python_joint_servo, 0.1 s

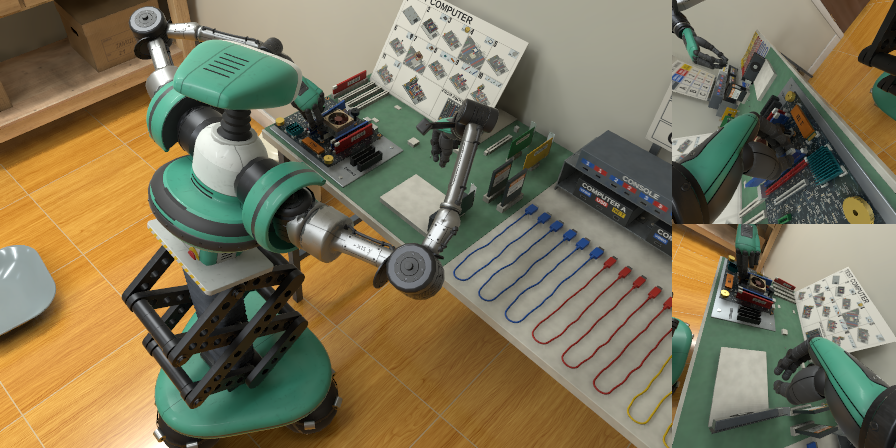R joints 114 82 -65 107 120 -89 -27, 456 -302 1020, -2 -1 -100, 49 87 -2, 5, tips 15 37 125, 24 57 126, 6 57 126, -10 40 66, -22 39 59. L joints -20 108 49 138 117 -45 -40, 406 111 907, 30 -3 -95, 2 100 -2, 1, tips 16 -39 124, 24 -55 126, 6 -55 125, -10 -43 56, -22 -41 51. Torso joints 126. Base. Camera -412 -952 1964, 43 51 -74, 76 -65 -1
right.servo_j([1.983, 1.423, -1.133, 1.861, 2.090, -1.551, -0.470])
right.gripper.move(0.005)
right.move_thumb(0.015, 0.037, 0.125)
right.move_index(0.024, 0.057, 0.126)
right.move_middle(0.006, 0.057, 0.126)
right.move_ring(-0.010, 0.040, 0.066)
right.move_little(-0.022, 0.039, 0.059)
left.servo_j([-0.342, 1.890, 0.854, 2.411, 2.037, -0.791, -0.705])
left.gripper.move(0.001)
left.move_thumb(0.016, -0.039, 0.124)
left.move_index(0.024, -0.055, 0.126)
left.move_middle(0.006, -0.055, 0.125)
left.move_ring(-0.010, -0.043, 0.056)
left.move_little(-0.022, -0.041, 0.051)
torso.move(0.126)
base.move(0.000, 0.000, 0.000)

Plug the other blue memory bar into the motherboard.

right.gripper.move(0.006)
right.move_thumb(0.015, 0.036, 0.125)
right.move_little(-0.021, 0.039, 0.059)
left.servo_j([-0.352, 1.883, 0.854, 2.407, 2.053, -0.786, -0.719])
left.gripper.move(0.000)
left.move_thumb(0.017, -0.054, 0.119)
left.move_index(0.022, -0.045, 0.122)
left.move_middle(0.006, -0.048, 0.121)
left.move_ring(-0.011, -0.043, 0.056)
left.move_little(-0.021, -0.041, 0.052)
